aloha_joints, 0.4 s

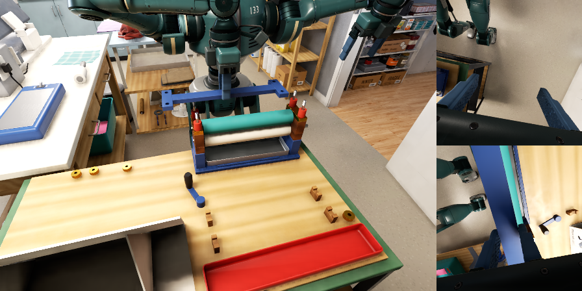R joints 120 35 -102 109 -65 88 -16, 398 -115 251, 0 0 -100, 100 -5 0, 30. L joints 133 72 -111 113 120 -114 44, 318 345 277, -25 0 -97, -1 100 0, 94. Torso joints 406. Base. Camera 934 -265 548, -73 18 -66, 25 97 -1
[2.322, 1.261, -1.942, 1.966, 2.092, -1.998, 0.771, 0.86, 2.097, 0.617, -1.775, 1.901, -1.138, 1.536, -0.287, 0.27, 0.406, 0.000, 0.000, 0.000]

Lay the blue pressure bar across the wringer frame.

[2.320, 1.265, -1.943, 1.964, 2.089, -1.999, 0.767, 0.86, 2.076, 0.530, -1.765, 1.846, -1.133, 1.523, -0.257, 0.18, 0.406, 0.000, 0.000, 0.000]
